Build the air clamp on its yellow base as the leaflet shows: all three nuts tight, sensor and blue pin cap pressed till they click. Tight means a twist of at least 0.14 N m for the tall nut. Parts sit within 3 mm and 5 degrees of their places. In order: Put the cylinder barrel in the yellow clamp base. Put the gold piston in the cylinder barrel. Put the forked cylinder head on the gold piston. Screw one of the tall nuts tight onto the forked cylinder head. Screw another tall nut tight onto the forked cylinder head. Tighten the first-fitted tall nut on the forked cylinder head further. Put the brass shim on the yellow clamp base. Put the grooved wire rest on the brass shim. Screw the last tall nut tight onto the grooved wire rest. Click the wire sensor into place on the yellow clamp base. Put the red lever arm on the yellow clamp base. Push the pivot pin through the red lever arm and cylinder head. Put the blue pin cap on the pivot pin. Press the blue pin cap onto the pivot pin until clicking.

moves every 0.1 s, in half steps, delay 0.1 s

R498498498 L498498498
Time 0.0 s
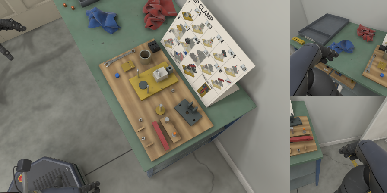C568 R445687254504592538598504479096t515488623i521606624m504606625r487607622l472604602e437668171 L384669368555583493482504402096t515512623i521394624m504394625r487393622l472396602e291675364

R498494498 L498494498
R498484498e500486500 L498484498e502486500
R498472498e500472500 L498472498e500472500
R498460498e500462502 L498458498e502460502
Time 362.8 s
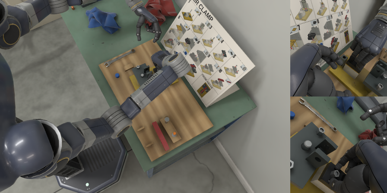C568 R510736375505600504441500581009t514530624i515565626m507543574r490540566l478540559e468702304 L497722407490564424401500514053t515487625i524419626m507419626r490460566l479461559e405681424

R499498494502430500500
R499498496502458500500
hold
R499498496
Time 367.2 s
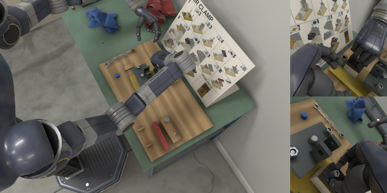C568 R510736375505600505431500573011t514529624i515566625m506543569r490541562l478540555e472698306 L497722407490564424401500514053t515487625i524419626m507419626r490460566l479461559e405681424

Rt501505499i500497499m500500504r500500503l501499504
Rt502512497i502488497m500500501r499500500l501500502
Rt502520494i503480494m500500497r500500497l501501498
Rt502521492i503479493m500500497r500500497l501500497
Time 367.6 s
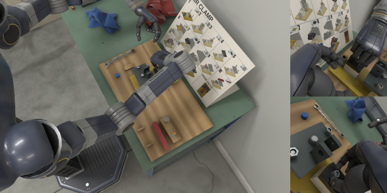C568 R510736375505600505431500573003t515534623i516561624m506543573r490541564l479539558e472698306 L497722407490564424401500514053t515487625i524419626m507419626r490460566l479461559e405681424

R498496498t502514495i502488496l501500499
R498482500t502504499i501497499m500500502r500500501l500500502
R498466498t501499500i500501500r500500502l500500502e502490512
R502456486502506502500m500500502
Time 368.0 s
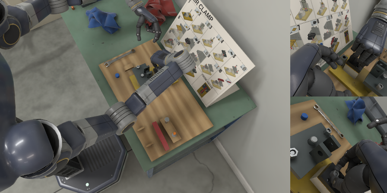C568 R510735375505600505431500573001t514535623i517558623m506543571r490541563l479540557e473698306 L497722407490564424401500514053t515487625i524419626m507419626r490460566l479461559e405681424

R504462470501512506500t500495501i499503501m500500502r500500502l500500501
R510472451503526510500t500494501i499504501l500500501
R517482434504538515500t500495501i499504501m500500502r500500502l500500502
R520492426506544519500t500496501i499504501
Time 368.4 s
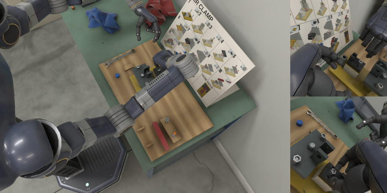C568 R512727368500600507443495582006t515532623i516561624m507543573r490541565l479540558e471700305 L497722407490564424401500514053t515487625i524419626m507419626r490460566l479461559e405681424

R518496426505548521500
R518498428504548519500i500502501
R516500427504548519500
R516504427505548521500
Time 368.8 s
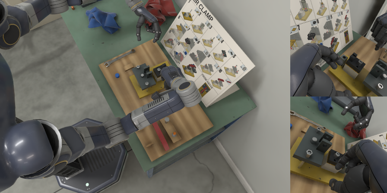C568 R515726352489599513478485596011t514529624i515565625m507543574r490541566l479539560e466708296 L497722407490564424401500514053t515487625i524419626m507419626r490460566l479461559e405681424

R518506428505548521500
R517506430506550519500
R515506429504550519500
R515508429504548519500
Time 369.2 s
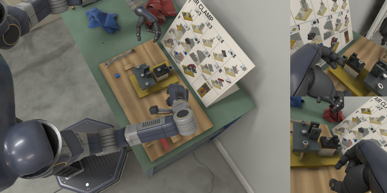C568 R519727337481595523518480596011t514528624i515565625m507543574r490541566l479539560e459713289 L497722407490564424401500514053t515487625i524419626m507419626r490460566l479461559e405681424

R515510429506548519500
R515510429506548519500
R513512429505548521500
R513514429505550521500
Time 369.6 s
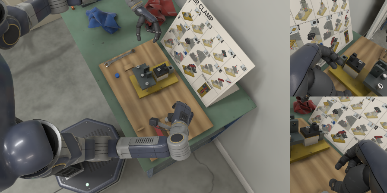C568 R522729321478591535555482581011t514528624i515565625m507543574r490541566l479539560e452717283 L497722407490564424401500514053t515487625i524419626m507419626r490460566l479461559e405681424

R513514431506550519500
R513516431504548519500
R513518431504548519500
R510522437504546519500
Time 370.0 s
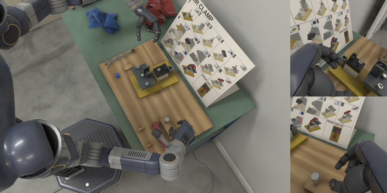C568 R525733307480586547584490554011t514529624i515565625m507543574r490541566l479539560e445719279 L497722407490564424401500514053t515487625i524419626m507419626r490460566l479461559e405681424

R509526443504542517500
R507526459505530511500
R503522476503518506500
R499512490499508504500
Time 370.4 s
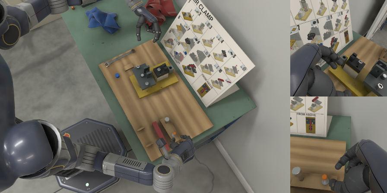C568 R528738296485582555596498528011t514529624i515565625m507543574r490541566l479539560e440720276 L497722406490564424401500514053t515487625i524419626m507419626r490460566l479461559e405681424

hold
hold
hold
hold
R494516511t501499500i500501500
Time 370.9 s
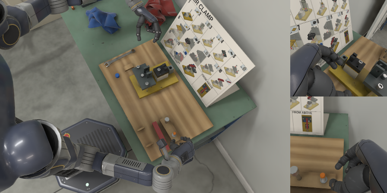C568 R528739295485582555596500526011t514529624i515565625m507543574r490541566l479539560e439720276 L497722407490564424401500514053t515487625i524419626m507419626r490460566l479461559e405681424

R491534523
R490540529502500500500
R490540527t500499500
R491532521
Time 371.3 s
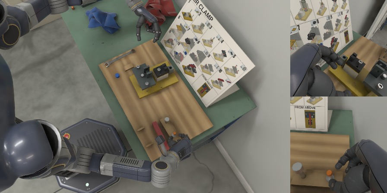C568 R526746301485582555596500527012t515528624i516566625m507543574r490541566l479539560e435720274 L497722407490564424401500514053t515487625i524419626m507419626r490460566l479461559e405681424

R492522515
R495512505
hold
hold
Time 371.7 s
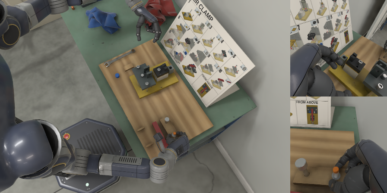C568 R525751304485582555596500527012t515527624i516566625m507543574r490541566l479539560e432720272 L497722407490564424401500514053t515487625i524419626m507419626r490460566l479461559e405681424

R500498500
Rt500504500i500496500
Rt500505500i500495500
Ri500495500
Rt500504500i500495500
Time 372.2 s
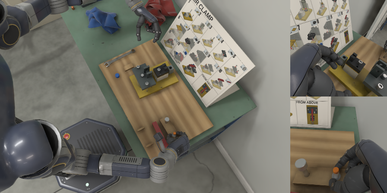C568 R525751304485582555596500526008t515530624i516563626m507543574r490541566l479539560e432720272 L497722407490564424401500514053t515487625i524419626m507419626r490460566l479461559e405681424

Rt500504500i501495500
Rt500504500i501495500
Rt500504500i501494500
Rt500503499i500495498
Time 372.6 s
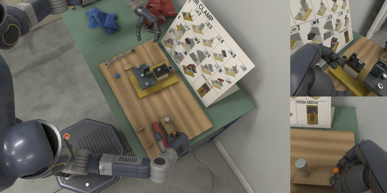C568 R525751304485582555596500526002t515534624i516558626m507543574r490541566l479539560e432720272 L497722407490564424401500514053t515487625i524419626m507419626r490460566l479461559e405681424

Rt500509497i501490496m500500497r500500498l500500498
Rt501515494i502485493r500500497
Rt502516494m500500497l501500497
Ri503485494m500500497r500500497
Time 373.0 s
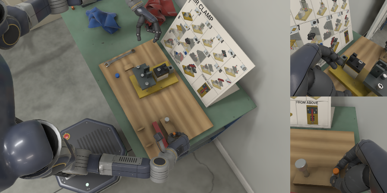C568 R525751304485582555596500527000t515535624i516556625m507543572r490541564l479539558e432720272 L497722407490564424401500514053t515487625i524419626m507419626r490460566l479461559e405681424

Rm500500497r500500497l501501498
Rt501513496i502487495m500500497l500500498
Rt501508498i501492497m500500497r500500497l500500498
Rt501506499i500493498m500500497l500500498
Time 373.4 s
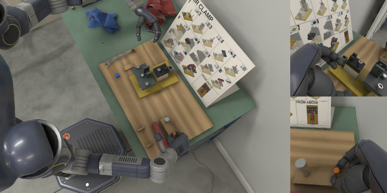C568 R525751304485582555596500526000t515535624i517556625m507544569r490541561l479540556e432720272 L497722407490564424401500514053t515487625i524419626m507419626r490460566l479461559e405681424

Rm500500497r500500497l500501498
Rt501507498i501493498r499501498l500501498
Rm500501498
R500500500
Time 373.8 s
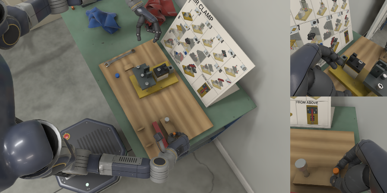C568 R525751304485582555596500526001t515535624i516557626m507544565r490541558l479541553e432720272 L497722407490564424401500514053t515487625i524419626m507419626r490460566l479461559e405681424

hold
hold
hold
R498482498
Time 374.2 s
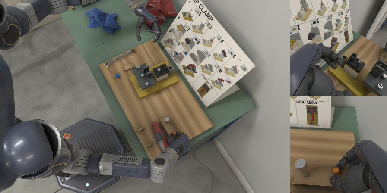C568 R526751304485582555596500527001t515535624i516557626m507545564r490541558l478541552e432720272 L497722407490564424401500514053t515487625i524419626m507419626r490460566l479461559e405681424

R498464500
R497444504500498498500
R498428512500496500500
R499416524500490500500
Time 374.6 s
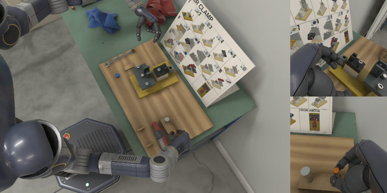C568 R525742305485582555596499527001t515535624i516557626m507545564r490541558l478541552e433720273 L497722407490564424401500514053t515487625i524419626m507419626r490460566l479461559e405681424

R499410540500482500500t501508498r500501499e557492542
R500422561500476500500t502510497i502490497l500501499e566488551
R500440579502470502500m500500499e564484549
R499460589500466502500t502511497i502489496r500501499
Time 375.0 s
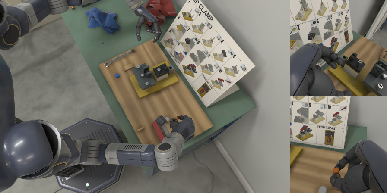C568 R525724316477582552591499541001t516535624i517557626m507545564r490542557l478541552e444719281 L497722406490564424401500514053t515487625i524419626m507419626r490460566l479461559e405681424

R500472593500466500500i501489496
R499482599502468500500t500507498i500493498
R499488601502470500500t501508498
R499494601500470498500
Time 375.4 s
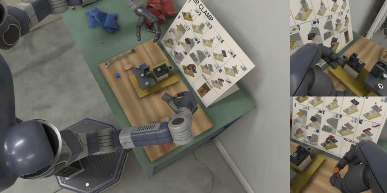C568 R525719337463581545578500563001t516535624i516557626m507545563r490543556l478542551e456714290 L497722407490564424401500514053t515487625i524419626m507419626r490460566l479461559e405681424

R497498600500468498500t501509497i502490496
R497502598500468500500t501511497i502488496
R499506599500470500500t501512496i502487495
R499514597502468500500t501514495i502486495
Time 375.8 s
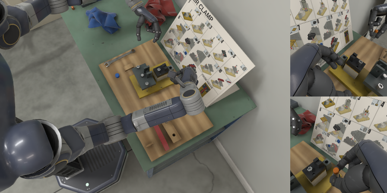C568 R525719360453582534560500580001t516535624i516556626m507545563r490543556l478542551e465707298 L497722407490564424401500514053t515487625i524419626m507419626r490460566l479461559e405681424

R498526593502468498500t501516495i503485494
R498544578500472498500
R498556560500476500500t501515495
R500554534502486500500l500500499
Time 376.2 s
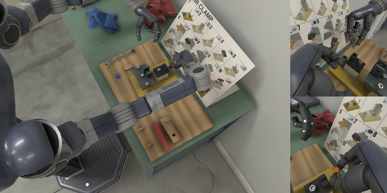C568 R525727379446582522539501592000t516535624i517556626m507545563r490543556l478542551e475696307 L497722407490564424401500514053t515487625i524419626m507419626r490460566l479461559e405681424

R500542514502496498500
R500524502
R498506498
Rt501510496i501489496m500500499
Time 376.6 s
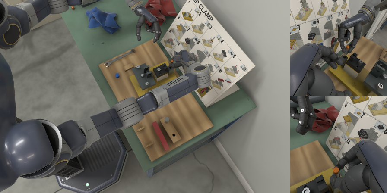C568 R525734382445581520534500594000t516535624i517556626m507545563r490543556l478542551e479691309 L497722407490564424401500514053t515487625i524419626m507419626r490460566l479461559e405681424

Rt501506498i500493498
Rm499500500l501500501
R497506494500500498500m500500501
R497510492r500500501
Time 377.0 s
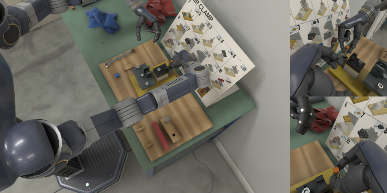C568 R525735382446582520535500594001t516535624i516557626m506545563r490543556l478542551e479691308 L497722407490564424401500514053t515487625i524419626m507419626r490460566l479461559e405681424

R497508494500500498500
hold
hold
hold
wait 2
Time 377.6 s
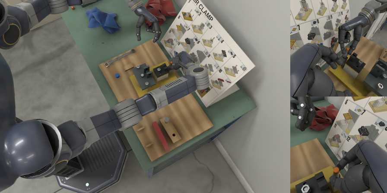C568 R525736382447582520535500594001t516534624i516557626m507545563r490543557l478542552e478692308 L497722407490564424401500514053t515487625i524419626m507419626r490460566l479461559e405681424

R497496496
hold
hold
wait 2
R498500498502500498500
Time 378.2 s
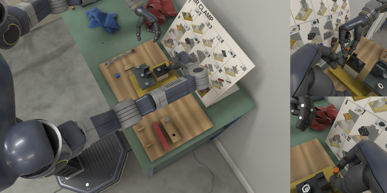C568 R525736382447582520535500594001t516534624i516557626m507545563r490543557l478542552e478692308 L497722407490564424401500514053t515487625i524419626m507419626r490460566l479461559e405681424

R496504497
R496506497t499507498m500500501
R498508498
R499508496
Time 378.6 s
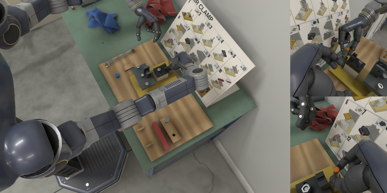C568 R525737382448583521535498594001t516535624i516557626m507545564r490543557l478542552e478693308 L497722407490564424401500514053t515487625i524419626m507419626r490460566l479461559e405681424

R497508496t499508498i501491497
Rt500510497i502490496m500500499r500500499
Rt500511496i502488495
Rt500512496i503487495
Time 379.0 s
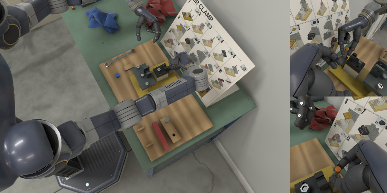C568 R525738382448582521535498594000t516535624i516556626m507545564r490543557l478542552e478693308 L497722407490564424401500514053t515487625i524419626m507419626r490460566l479461559e405681424

Rt500514495i503484494
R497496496m500500499l500500499
R497488496
R496490497t501511497i501487495
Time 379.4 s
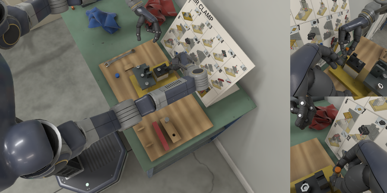C568 R525737382447583521535499594000t515536623i518556626m507545563r490543556l478542551e478693308 L497722407490564424401500514053t515487625i524419626m507419626r490460566l479461559e405681424

Rt502507498i499492497r500501499
Rt502505499i499494498
Rt503506499m500500501r500500501l500500501
hold
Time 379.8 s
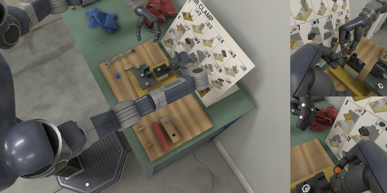C568 R524736382447583521535499594000t514535624i516556626m507545563r490543556l478542551e477693308 L497722407490564424401500514053t515487625i524419626m507419626r490460566l479461559e405681424

R498498498498500498500t502507498
R496496497497500496500
R496498497497500494500
R496498497497500494500
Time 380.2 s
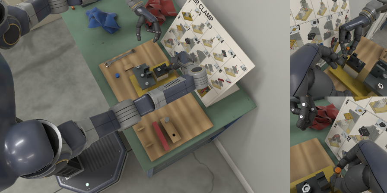C568 R524736382449584519535499594000t516535624i516556626m507545564r490543557l478542552e477693308 L497722407490564424401500514053t515487625i524419626m507419626r490460566l479461559e405681424

R496498499497500494500
R496498499497500496500
hold
hold
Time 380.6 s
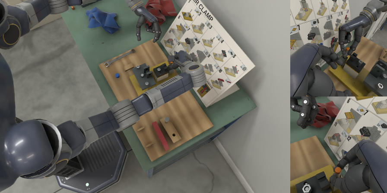C568 R524737382453586517535501594000t516535624i516556626m507545564r490543557l478542552e476695308 L497722407490564424401500514053t515487625i524419626m507419626r490460566l479461559e405681424

R499496496502500498500
R499498496503500496500
R499504496
R499508496
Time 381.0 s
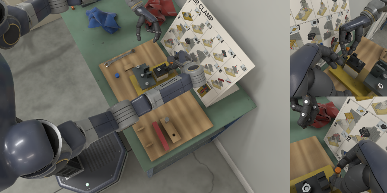C568 R524737382454587518535499594000t516535624i516556626m507545564r490543557l478542552e475695308 L497722407490564424401500514053t515487625i524419626m507419626r490460566l479461559e405681424

R499508496502500500500
R498508498
Rt500507498i502491497l501500500
Rt499509497i502489496r500500499
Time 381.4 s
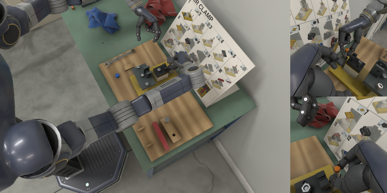C568 R524738382454587519535498594000t517536624i516557626m507545564r490543557l478542552e475695308 L497722407490564424401500514053t515487625i524419626m507419626r490460566l479461559e405681424

Rt499510497i502488496
R499504494t499512496i502487495m500500499
R499502494t499514495i502485494
R499496494l500500499
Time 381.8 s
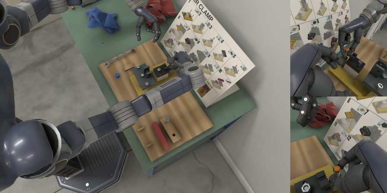C568 R524738382454587519535498594000t517536624i517556625m507545563r490543556l478542551e475695308 L497722407490564424401500514053t515487625i524419626m507419626r490460566l479461559e405681424

R499490496
R498490498
Rt501509497i502490496
Rt501505499i501494498
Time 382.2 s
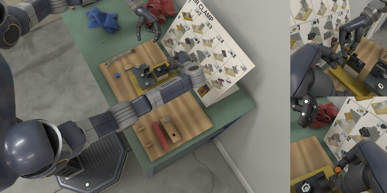C568 R524737382454587518535499594000t515536624i516556625m507545563r490543556l478542551e475695308 L497722407489564424401500514053t515487625i524419626m507419626r490460566l479461559e405681424

Rm500500501l500500501
hold
R499498496502500502500r499500501
R499498496504500503500
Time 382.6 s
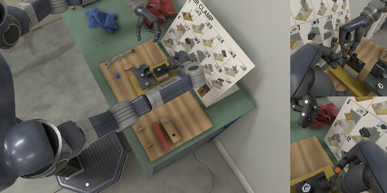C568 R524737382454587518535499594000t515535624i516556625m507545563r490543556l478542551e475695308 L497722407490564424401500514053t515487625i524419626m507419626r490460566l479461559e405681424

R499500496506500503500
R498500498506500503500
R498498498504500503500
R499498496504500503500
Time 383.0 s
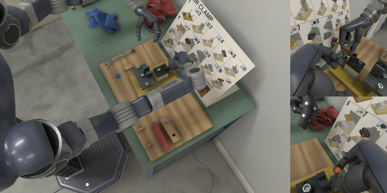C568 R524737382452585521535496594000t515535624i516556625m507545564r489543557l478542552e475695307 L497722407490564424401500514053t515487625i524419626m507419626r490460566l479461559e405681424

hold
hold
hold
R498502498500500502500
R498506498
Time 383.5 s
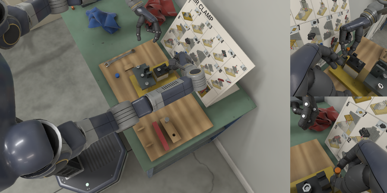C568 R524737382451584522535495594000t515535624i516556625m507545564r489543557l478542552e475695307 L497722407490564424401500514053t515487625i524419626m507419626r490460566l479461559e405681424

R498508498
R498508498
R498504498500500502500
hold
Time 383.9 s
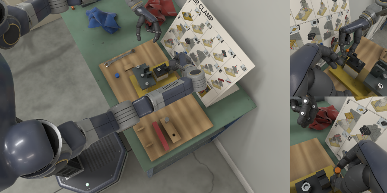C568 R524739382450584522535496594000t515535624i516556625m507545564r489543557l478542552e476695307 L497722407490564424401500514053t515487625i524419626m507419626r490460566l479461559e405681424

hold
hold
R496504497t502511496i502490496m499500501
R498512498498500500500t502515495i502486495
